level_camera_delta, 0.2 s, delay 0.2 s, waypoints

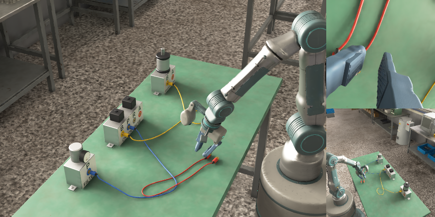R 124 1123 1346, -24 95 20, -74 -31 60, 23. Base. Camera 1180, -1 57 82, 100 1 0

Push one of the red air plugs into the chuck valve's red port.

R498500501500499500500 B491498500
